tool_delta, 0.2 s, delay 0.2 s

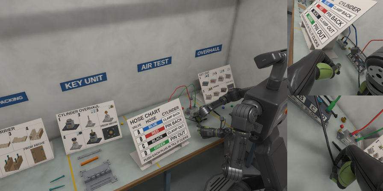R 408 1049 1234, 19 98 5, -25 0 97, 0, tips 18 35 106, 19 52 108, 7 45 63, -11 43 56, -22 42 51. L 369 969 1078, -27 42 87, 96 -1 30, 0, tips 30 -57 118, 19 -40 121, 7 -45 62, -10 -43 56, -22 -42 51. Base. Camera 1055, -2 52 85, 100 5 0

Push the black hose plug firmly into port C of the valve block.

R497499503501500500501t500504498i501493497m500500500r500500500l501499500 L500500500t492475484i507527480m500500500r500500500l500500500 B500500500
